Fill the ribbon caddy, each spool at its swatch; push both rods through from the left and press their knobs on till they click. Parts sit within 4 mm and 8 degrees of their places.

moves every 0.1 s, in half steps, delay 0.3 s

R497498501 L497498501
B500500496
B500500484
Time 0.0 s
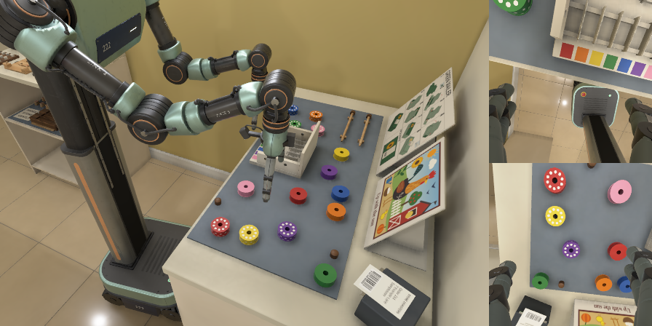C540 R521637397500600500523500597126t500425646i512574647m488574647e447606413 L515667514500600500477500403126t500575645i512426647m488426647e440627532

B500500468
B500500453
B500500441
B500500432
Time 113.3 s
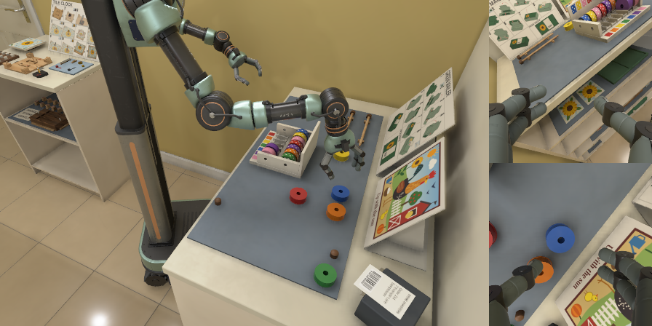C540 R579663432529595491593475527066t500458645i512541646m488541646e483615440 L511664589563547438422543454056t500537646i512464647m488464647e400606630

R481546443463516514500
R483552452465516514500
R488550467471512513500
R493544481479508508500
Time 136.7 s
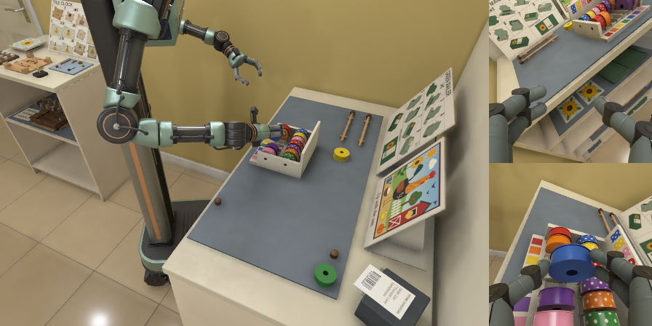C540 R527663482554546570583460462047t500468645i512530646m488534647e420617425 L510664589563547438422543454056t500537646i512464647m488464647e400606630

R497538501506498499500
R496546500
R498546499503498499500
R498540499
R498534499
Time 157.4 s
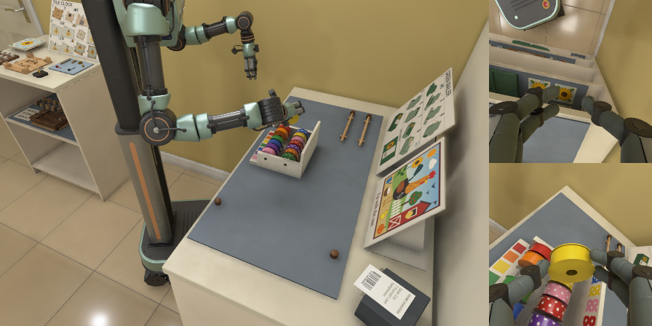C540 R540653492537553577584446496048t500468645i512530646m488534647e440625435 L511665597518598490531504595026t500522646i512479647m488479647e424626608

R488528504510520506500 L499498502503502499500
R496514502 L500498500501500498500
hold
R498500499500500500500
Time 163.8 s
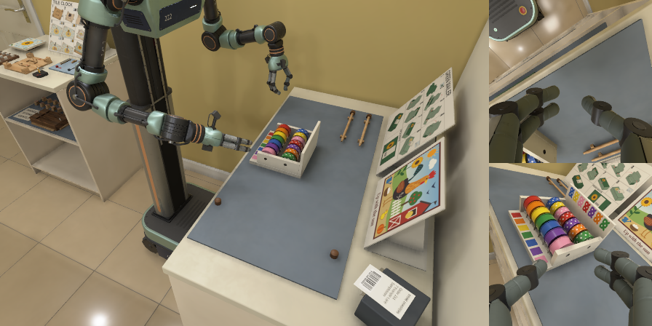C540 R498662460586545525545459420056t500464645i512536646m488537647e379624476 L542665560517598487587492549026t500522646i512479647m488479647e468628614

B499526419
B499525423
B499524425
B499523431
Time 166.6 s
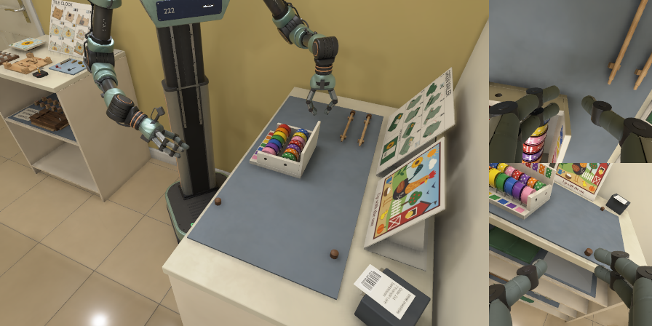C540 R451662455584545469489459409056t500464645i512536646m488537647e364624541 L581663516507599491596491475026t500522646i512479647m488479647e554611598

L608516527505514496500
L609518525503512495500
L603520524501510494500
L592524522501510494500
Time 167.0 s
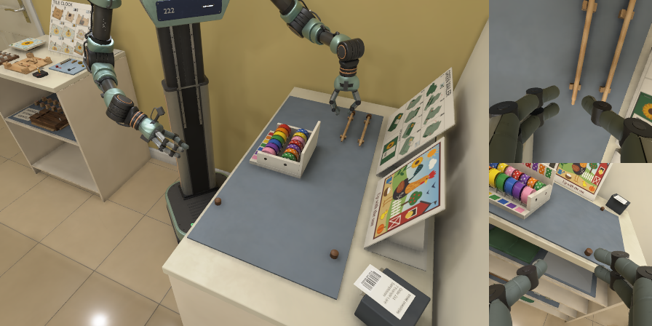C540 R451662455584545469489459409056t500464645i512536646m488537647e364624542 L605666521509599494593490466026t500522646i512479647m488479647e561605594

L576528519500508496500
L546530512500506496500
L524526508
L508514503499502497500
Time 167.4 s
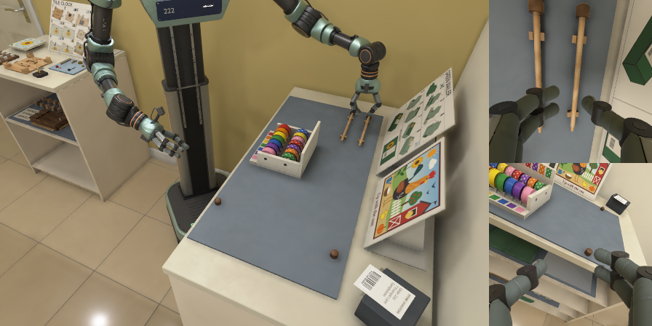C540 R451662455584545469489459409056t500464645i512536646m488537647e364624542 L625671526511599494590488459026t500522646i512479647m488479647e564603587

L502504501
L497498501
hold
L497500501
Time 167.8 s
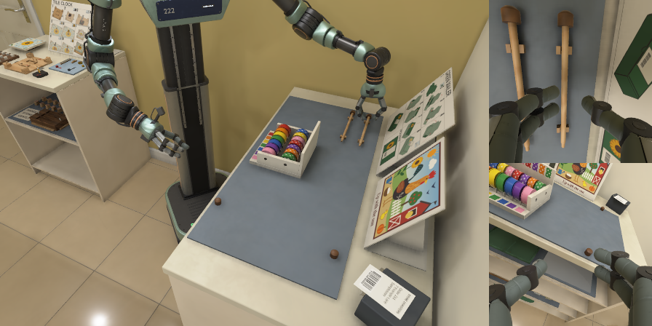C540 R451662455584545469489459409056t500464645i512536646m488537647e364624542 L628675526512599494590487457026t500522646i512479647m488479647e564603584

L496514502
L494528501
L493536503500498500500
L494536501t500499500i500501500
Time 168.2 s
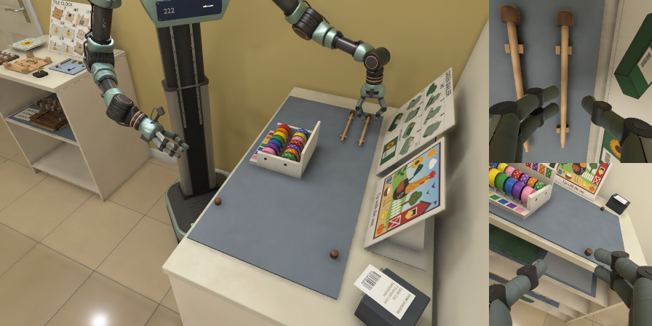C540 R451662455584545469489459409056t500464645i512536646m488537647e364624542 L628676526512599494589486457026t500522646i512479647m488479647e564604583

L494534501
L497528501m500502500
L497522501t500496499i500503499m500505499
L497516501t500499500i500501500m500502500
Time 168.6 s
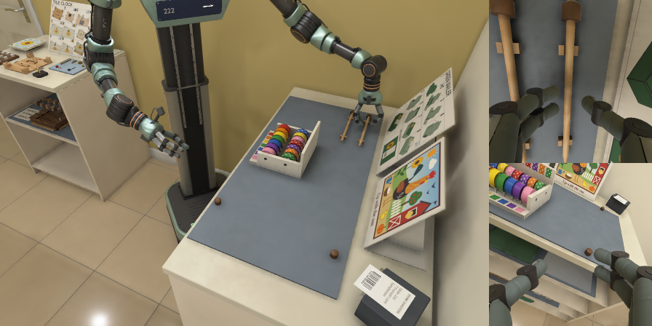C540 R451662455584545469489459409056t500464645i512536646m488537647e364624542 L628684527512599494590487458025t500521646i512479647m488479647e562606580

L499508502
Lm500499500
hold
L497500501t500496500i500504500m500504500
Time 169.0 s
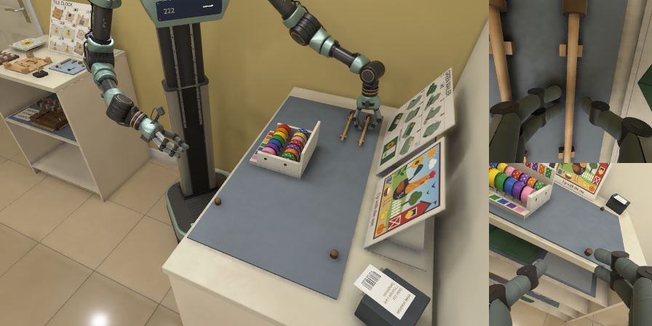C540 R451662455584545469489459409056t500464645i512536646m488537647e364624542 L628688527512599494590486458021t500520645i512481646m488482647e561607577

Lt500495500i500505500m500505500
Lt500495500
Lt500495500i500505500m500505500
Lt500495500i500505500m500505500
Lt500495500m500505500
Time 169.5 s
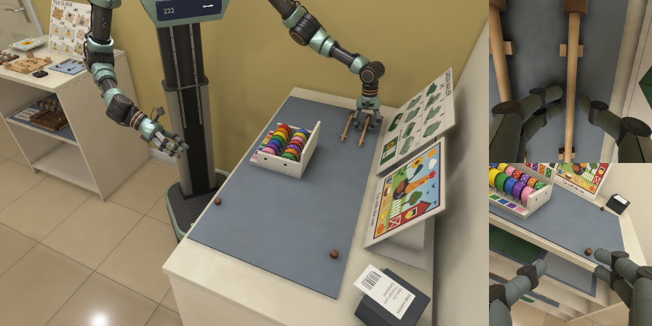C540 R451662455584545469489459409056t500464645i512536646m488537647e364624542 L627688527512599494590486458015t500516645i512484646m488485647e561607577

Lt500499500i500505500m500500499
Lt500495497i500504498m500504498
Lt500484492i500511495m500512495
Lt500475486i500518491m500519491
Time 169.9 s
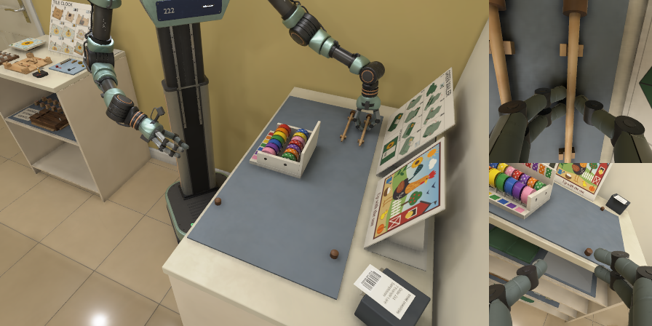C540 R451662455584545469489459409056t500464645i512536646m488537647e364624542 L627688526512599494590486458007t500513646i512488647m488489647e561607577

L499494502t500474485i500520490m500521490
L499478502t500476486
L496458500
L483448494501502498500
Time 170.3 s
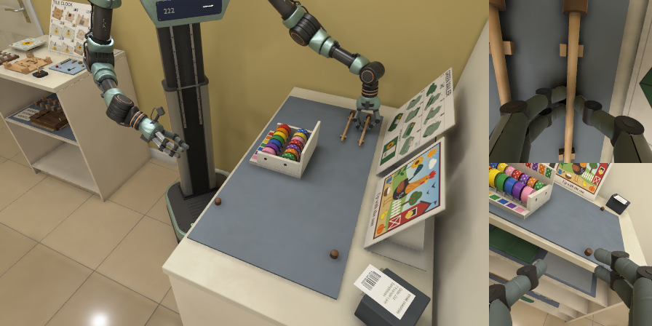C540 R451662455584545469489459409056t500464645i512536646m488537647e364624542 L628689526512599494590486458004t500510644i512489646m488489646e561607577

L465448485502504501500t500477487
L440462472505506503500
L419478459505506503500
L404492450507508504500
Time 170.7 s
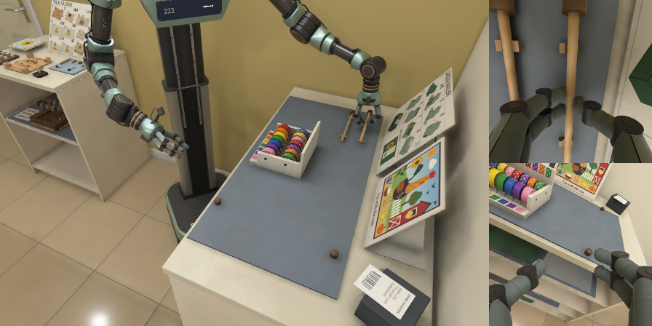C540 R451662455584545469489459409056t500464645i512536646m488537647e364624542 L625681525513599495589486457004t500510644i512489646m488489646e561606583

L399500447507510504500
L407500452505508503500
L419502459505506503500
L440500472503504502500
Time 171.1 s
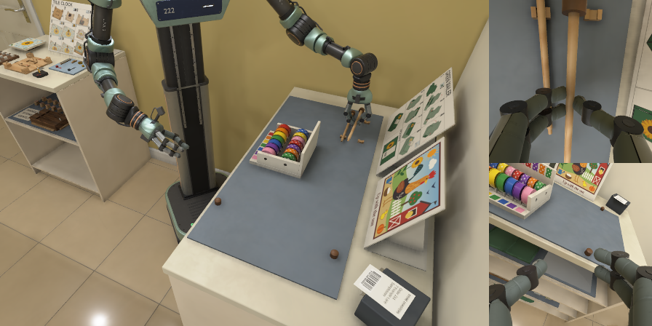C540 R451662455584545469489459409056t500464645i512536646m488537647e364624542 L611677518511599498588490453004t500510644i512489646m488489646e557610583

L461500480501504503500
L479498492501502503500
hold
hold
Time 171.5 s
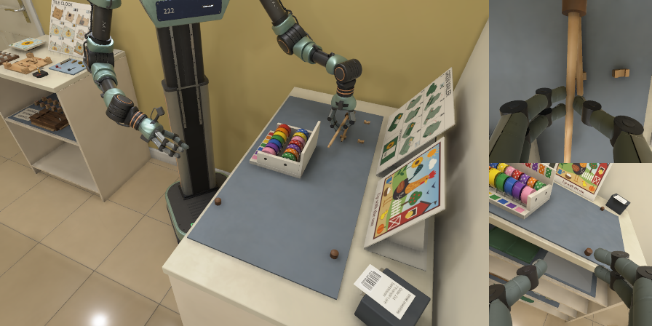C540 R451662455584545469489459409056t500464645i512536646m488537647e364624542 L594678509509600501585493448004t500510644i512489646m488490646e548618577

hold
B500499504
B502497515
B504493531
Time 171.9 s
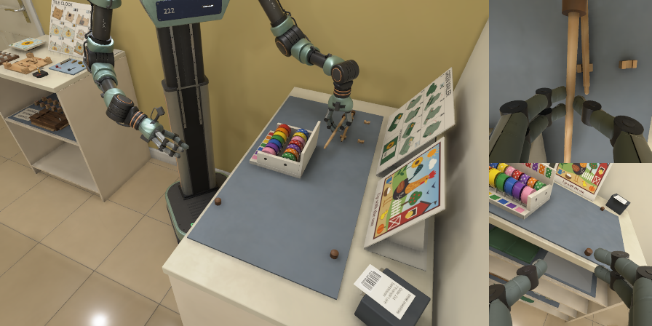C540 R451662455584545469489459409056t500464645i512536646m488537647e364624542 L592678509508600501585494448004t500510644i512489646m488490646e547618576

B506490546
B507487558
B509486567
L497498501 B509485572
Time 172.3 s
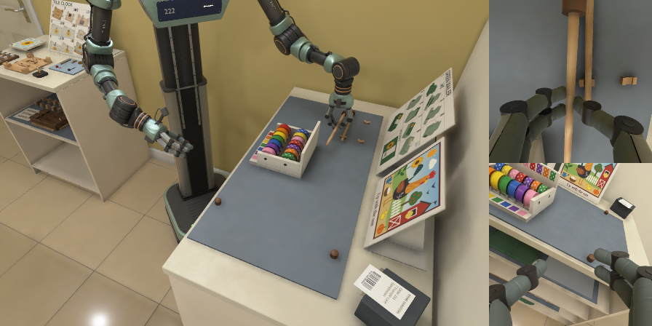C540 R458662454586545476496459409056t500464645i512536646m488537647e365624533 L595678519507600502589494455004t500510644i512489646m488490646e545618582

B509485574
Li500521489 B509485571
B508487562
B506490550
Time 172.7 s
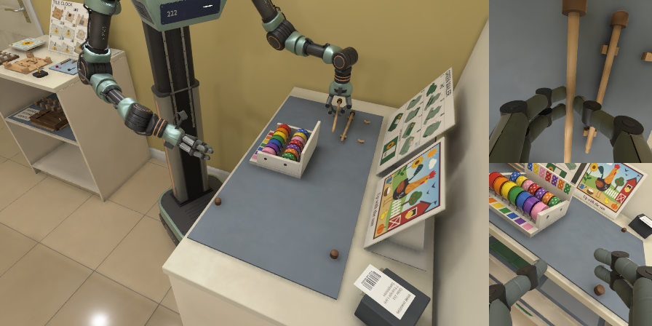C540 R478662453589545494514459410056t500464645i512536646m488537647e370624512 L599678544507600503596494474004t500510644i512489646m488490646e537618597

B504493537
B503496520
hold
hold
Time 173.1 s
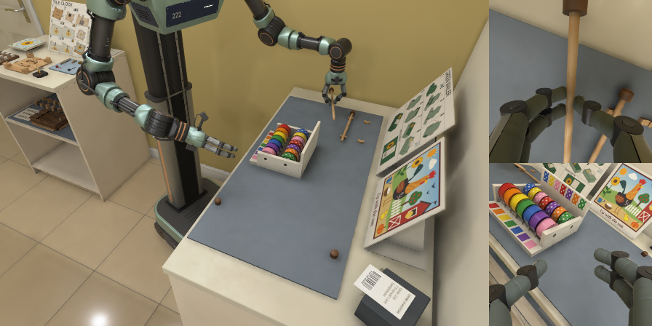C540 R492662455589545507528460413056t500464645i512536646m488537647e377624498 L598678564506600504599494489004t500510644i512489646m488490646e529618607

hold
hold
R514490497497494501500t500504500i500496500m500496500 L492482495499504502500
R532484494493486503500t500505500i500495500m500495500 L484468488498510503500
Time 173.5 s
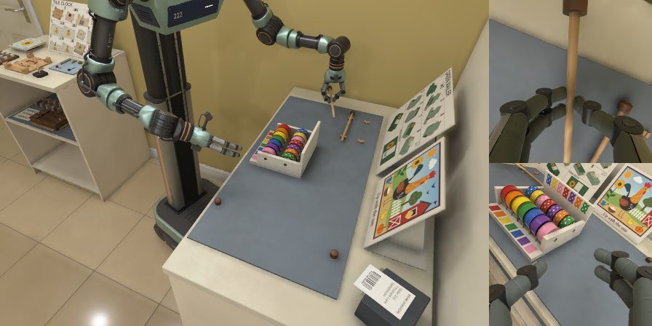C540 R494662456589545508529459413056t500464645i512536646m488537647e378624497 L598678565506600504599494490004t500510644i512489646m488490646e528618607

R556500490491480506500m500495500 L468474475495516504500
R573526489489476507500t500504500i500495500m500495500 L454492464494520506500
R590546488489470507500i500498500m500497500 L440510453493526507500t500478488
R596556486486464508500i500498500m500497500 L436520448493528507500
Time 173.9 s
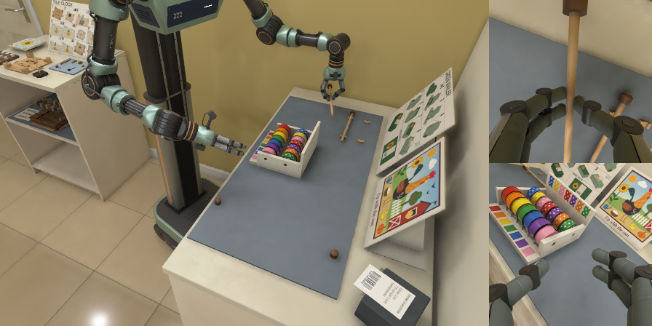C540 R500661455587548514537457418048t500467645i512532646m488533647e386626494 L595674563505600502599496484004t500510644i512489646m488490646e528618608

R595558488485464509500t500504499i500498499m500497499 L442522450494526506500
R593558490485464509500t500501500i500500501m500499500 L450520455494520506500
R582554497486470508500i500499500 L465518466495514504500
R567548502489476507500 L477514476496510502500
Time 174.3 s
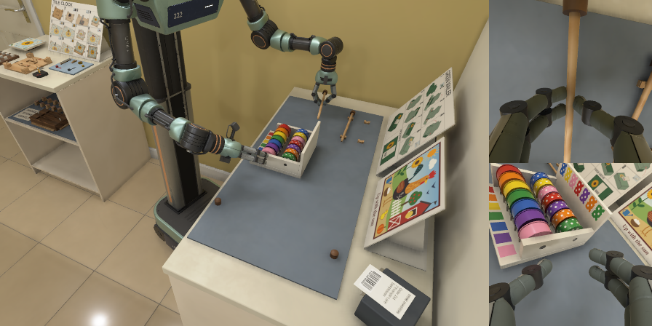C540 R519672452579554529557452433042t500470645i512529646m488529647e413630487 L583677553500600497594499466004t500510644i512490646m488490646e521623604

R548536511491482506500 L487506487
R529522514495488504500
R510512511496496502500
hold
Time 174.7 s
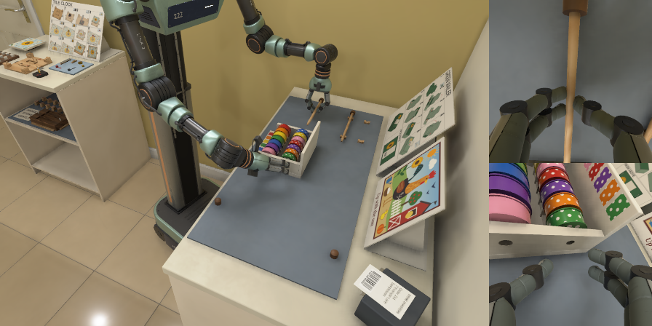C540 R534682452570560539570451449041t500471645i512529646m488529647e435624479 L578680547498600495591500459004t500510644i512490646m488490646e517625600

hold
R498496499500500500500
R498498499
hold
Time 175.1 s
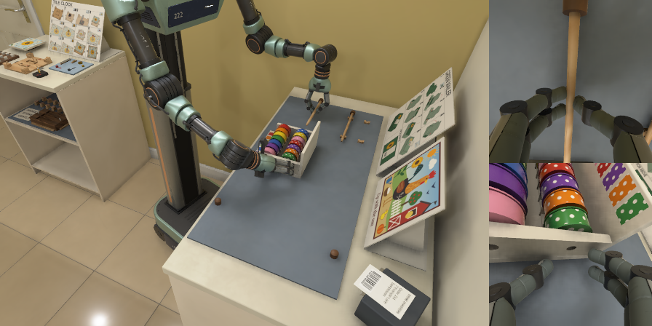C540 R536684454569561539572450451041t500471645i512528646m488529647e437623479 L578680547498600495591500459004t500510644i512490646m488490646e517625600

hold
hold
hold
R496498500
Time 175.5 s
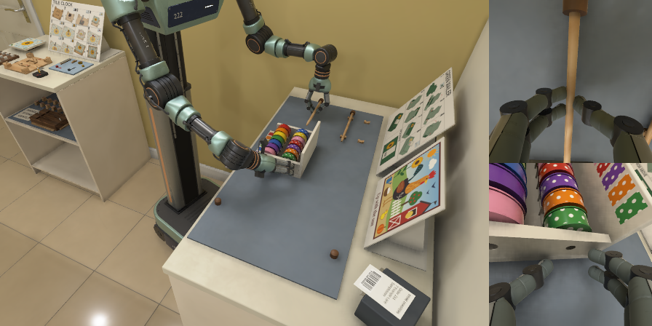C540 R536684453569562539572451451041t500471645i512528646m488529647e437623479 L578680547498600495591500459004t500510644i512490646m488490646e517625600

hold
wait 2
R501498503 L495498492
R501498506 L492498483
R501496506 L489498476
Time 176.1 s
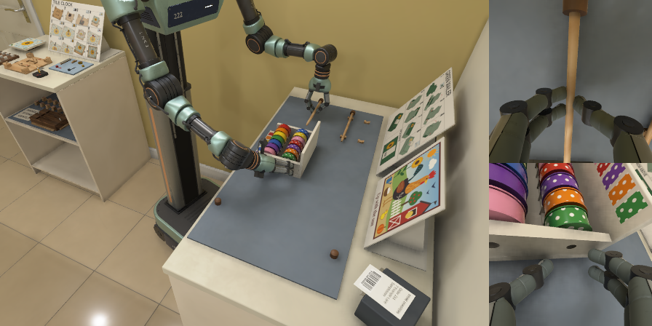C540 R535684453568562539572451451041t500471645i512528646m488529647e437623479 L578680547498600495591500459004t500510644i512490646m488490646e517625600

R500496504 L489498476
R500498504 L488498478
R500498504 L490498482
L490498482
